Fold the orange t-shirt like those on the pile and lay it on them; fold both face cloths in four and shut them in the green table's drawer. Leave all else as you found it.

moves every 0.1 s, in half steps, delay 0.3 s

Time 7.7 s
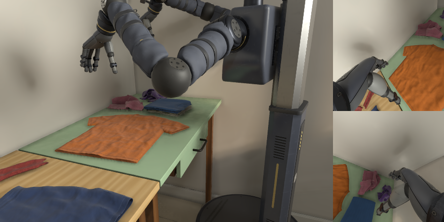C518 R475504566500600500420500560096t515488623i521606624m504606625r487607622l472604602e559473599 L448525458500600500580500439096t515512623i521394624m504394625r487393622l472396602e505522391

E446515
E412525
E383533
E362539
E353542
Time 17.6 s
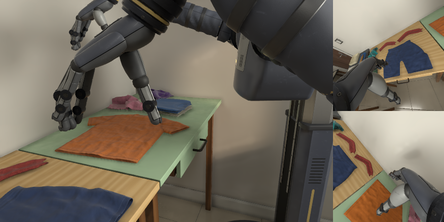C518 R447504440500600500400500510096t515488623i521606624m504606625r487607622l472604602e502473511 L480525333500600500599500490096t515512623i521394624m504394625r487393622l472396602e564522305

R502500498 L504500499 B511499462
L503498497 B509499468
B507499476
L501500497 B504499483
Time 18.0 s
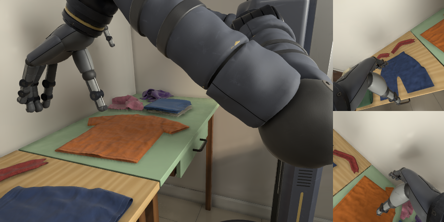C518 R443504463500600500403500525096t515488623i521606624m504606625r487607622l472604602e508473525 L458525353500600500597500474096t515512623i521394624m504394625r487393622l472396602e537522312

R501498497 L503500497 B502499490
hold
hold
hold
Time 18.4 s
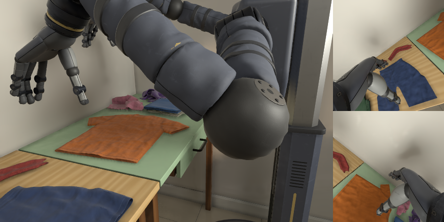C518 R442504475500600500406500533096t515488623i521606624m504606625r487607622l472604602e512473531 L449525364500600500594500467096t515512623i521394624m504394625r487393622l472396602e525522317

R500500500
hold
hold
hold
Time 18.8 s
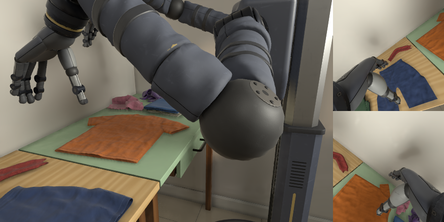C518 R442504475500600500406500533096t515488623i521606624m504606625r487607622l472604602e512473532 L449525364500600500594500466096t515512623i521394624m504394625r487393622l472396602e524522317

B500500500
hold
R503504497496500499500
R506508492490500497500
R507512485485502495500e499506504
R510516480480502492500e500508506
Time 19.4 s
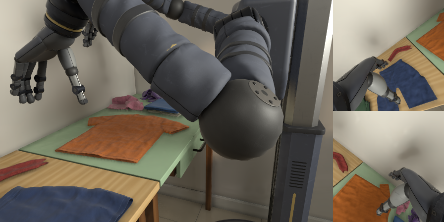C518 R442504475500600500406500534096t515488623i521606624m504606625r487607622l472604602e512473532 L449525364500600500594500466096t515512623i521394624m504394625r487393622l472396602e524522317

R514520474475502490500e499514509
R519522470469502485500e501516515
R523520464462504484500e502518516
R528518458457508481500e502522518
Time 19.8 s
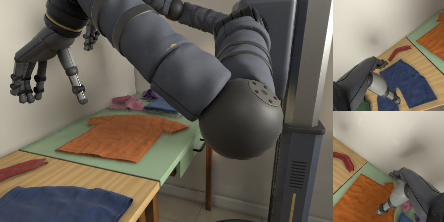C518 R444506472504599489406507534096t515488623i521606624m504606625r487607622l472604602e512474533 L449525364500600500594500466096t515512623i521394624m504394625r487393622l472396602e524522317

R533516454454510478500e500526517
R536510451450510473500e504528522
R540504450446514468500e504532522
R540494450445518464500e507534525
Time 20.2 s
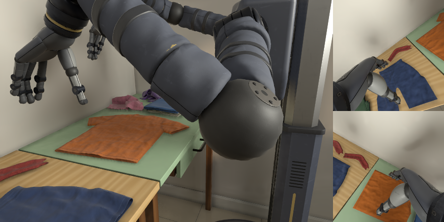C518 R449511463515592463410528532096t515488623i521606624m504606625r487607622l472604602e512478536 L449525365500600500594500466096t515512623i521394624m504394625r487393622l472396602e524522317

R542486451441518459500e507536525
R542474456438520452500e510540528
R539462461436524444500e509544526
R533454467436528438500e511540526
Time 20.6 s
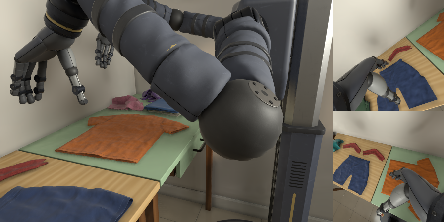C518 R458511450527565429423559524096t515488623i521606624m504606625r487607622l472604602e513485541 L449525364500600500594500466096t515512623i521394624m504394625r487393622l472396602e524522317

R527446475435530430500e513540525
R517440483436530421500e516544526
R507440489436532410500e512542521
R497450492439534399500e513534519
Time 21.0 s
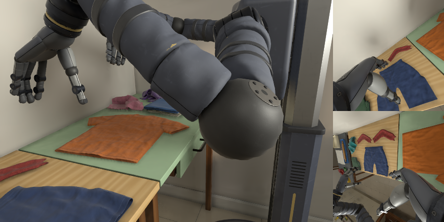C518 R466501440527512404457590499096t515488623i521606624m504606625r487607622l472604602e515494546 L448525364500600500594500466096t515512623i521394624m504394625r487393622l472396602e524522317

R487466494445532392500e512526515
R482482491453528391500
R481504490459524391500
R485522486464522392500
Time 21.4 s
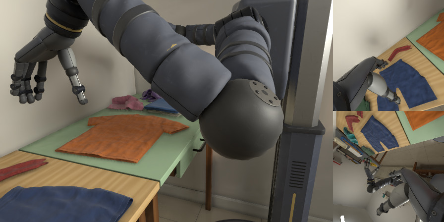C518 R467486437490458410516589457096t515488623i521606624m504606625r487607622l472604602e518502551 L449525365500600500594500466096t515512623i521394624m504394625r487393622l472396602e524523317

R488538483468522392500
R491552482473522393500
R498564484473524395500
R504572488474526397500
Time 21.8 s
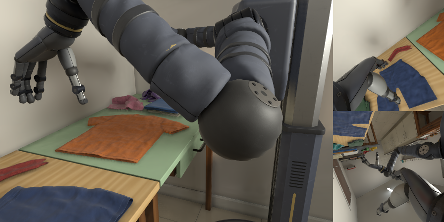C518 R461486436437464431559536428096t515488623i521606624m504606625r487607622l472604602e519505553 L449525364500600500594500466096t515512623i521394624m504394625r487393622l472396602e524522317

R511582494474528397500e497494497
R517588500475532399500e497488497
R523590505476536402500e494486494
R529592511477540406500e494488494
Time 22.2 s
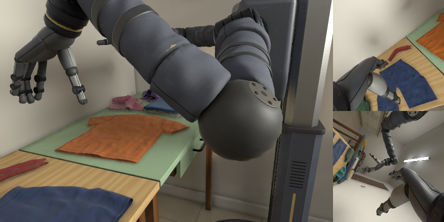C518 R459502433416513448547473416096t515488623i521606624m504606625r487607622l472604602e518504552 L449525364500600500594500466096t515512623i521394624m504394625r487393622l472396602e524522317

R534592518479544412500e494488496
R539592526481548417500e496486495 Le502500499
R544592535483554423500e496488495 Le500502500
R546586541487556428500e495488493 Le498500501
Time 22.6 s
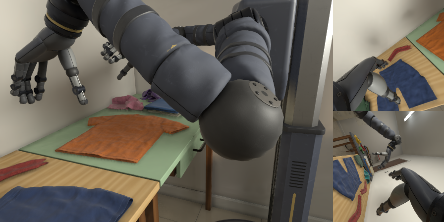C518 R464524434433564462489441420096t515488623i521606624m504606625r487607622l472604602e517502550 L449525364500600500594500466096t515512623i521394624m504394625r487393622l472396602e524522317

R548580547490558436500e496488495
R548574553495560444500e495488491
R550566557498560452500e495488491
R551558560501558460500e495484493
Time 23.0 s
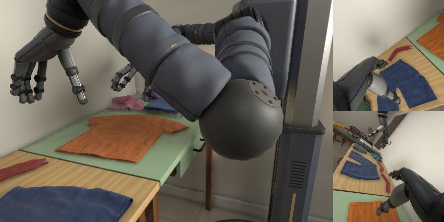C518 R475545442467590471430456444096t515488623i521606624m504606625r487607622l472604602e517500549 L449525364500600500594500466096t515512623i521394624m504394625r487393622l472396602e524522317

R551552565504556464500e496484495
R549544566507556472500e495492491
R546538564509554478500e495496491
R544530563511548483500e495494493
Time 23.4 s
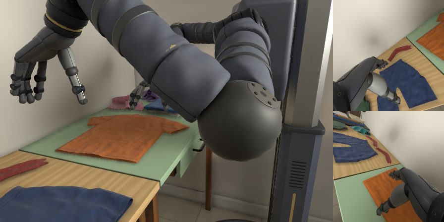C518 R487561455491597477402487485096t515488623i521606624m504606625r487607622l472604602e516498549 L448525364500600500594500466096t515512623i521394624m504394625r487393622l472396602e524522317

R539520563511544488500e499490496
R538514559512540492500e497488497
R534510554513536495500e495496493
R527506548512532498500e496496495
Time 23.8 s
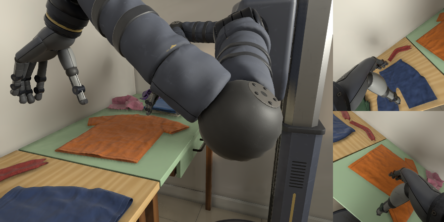C518 R498569469501599484403505525096t515488623i521606624m504606625r487607622l472604602e516497548 L448525364500600500594500466096t515512623i521394624m504394625r487393622l472396602e524522317

R524504543510528499500e498496494
R522500537510522499500e499496496
R519500529509518501500e496496495
R515500524507514502500
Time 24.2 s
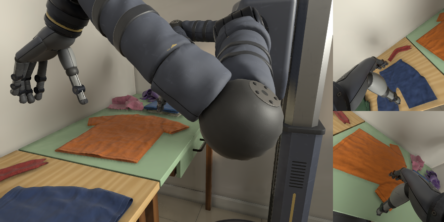C518 R506572482501600492414505551096t515488623i521606624m504606625r487607622l472604602e515495547 L449525364500600500594500466096t515512623i521394624m504394625r487393622l472396602e524522317

R509498518506510500500
R504498511
hold
hold
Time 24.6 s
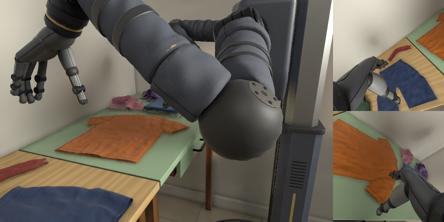C518 R510572489500600498423501564096t515488623i521606624m504606625r487607622l472604602e515495547 L449525364500600500594500466096t515512623i521394624m504394625r487393622l472396602e524522317

hold
hold
R500500500501502502500 L501504502
L499512504499498498500
R500500500500500500500 L499520509499496496500e497506503
